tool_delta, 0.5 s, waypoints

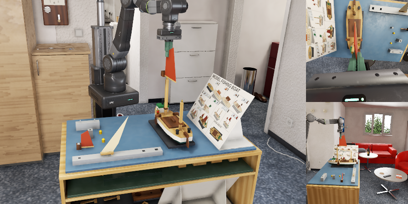R 81 282 1409, 0 100 0, -91 -1 -42, 2. Base. Camera 713, 1 35 94, 100 -3 0

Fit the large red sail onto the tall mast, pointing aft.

R498477510500500513499 B500500500
